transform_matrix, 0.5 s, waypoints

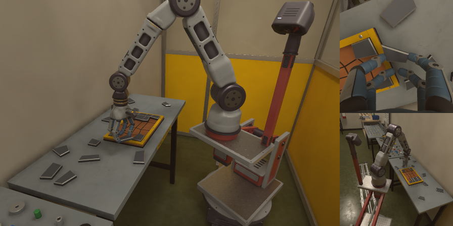R 717 -241 65, 8 2 -100, 96 27 8, 46, tips 18 -29 147, 18 32 147, -18 11 142, -18 -12 142. Base. Camera 1051 476 546, -59 -68 -43, -76 65 2
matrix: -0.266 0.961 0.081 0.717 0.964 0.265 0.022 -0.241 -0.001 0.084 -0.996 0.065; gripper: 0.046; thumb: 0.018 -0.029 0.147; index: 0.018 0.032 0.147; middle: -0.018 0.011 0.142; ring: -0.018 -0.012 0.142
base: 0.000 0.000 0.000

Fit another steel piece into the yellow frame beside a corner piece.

matrix: -0.688 0.722 0.075 0.668 0.726 0.685 0.065 -0.279 -0.004 0.099 -0.995 0.061; gripper: 0.031; thumb: 0.018 -0.015 0.143; index: 0.018 0.010 0.141
